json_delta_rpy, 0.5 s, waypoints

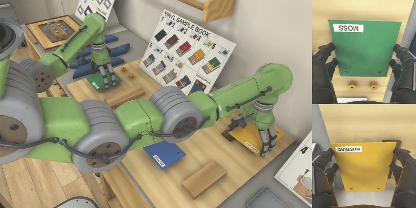R 694 -282 841, 6 0 -100, -1 100 0, 113, tips 18 -65 148, 18 64 147, -18 64 148, -18 -65 148. L 461 345 816, 0 1 -100, 0 100 1, 114, tips 18 65 148, 18 -64 148, -18 -64 148, -18 65 148. Base. Camera 120 -510 1447, 45 60 -66, 81 -59 2

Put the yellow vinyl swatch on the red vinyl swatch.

{"right": {"position": {"x": -85.5, "y": 87.1, "z": 11.0}, "rotation": {"roll": -0.1, "pitch": 0.4, "yaw": -0.1}, "grip": 0.78, "thumb": {"thumb_x": 0.0, "thumb_y": 22.8, "thumb_z": 3.0}, "index": {"index_x": 0.0, "index_y": -38.0, "index_z": 1.0}, "middle": {"middle_x": 0.0, "middle_y": -37.0, "middle_z": 1.0}, "ring": {"ring_x": 0.0, "ring_y": 38.0, "ring_z": 2.0}}, "left": {"position": {"x": -0.2, "y": 0.3, "z": -0.4}, "rotation": {"roll": -0.1, "pitch": -0.1, "yaw": 0.0}, "grip": 0.78, "thumb": {"thumb_x": 0.0, "thumb_y": -23.2, "thumb_z": 3.0}, "index": {"index_x": 0.0, "index_y": 37.0, "index_z": 2.0}, "middle": {"middle_x": 0.0, "middle_y": 37.0, "middle_z": 2.0}, "ring": {"ring_x": 0.0, "ring_y": -38.1, "ring_z": 2.0}}}
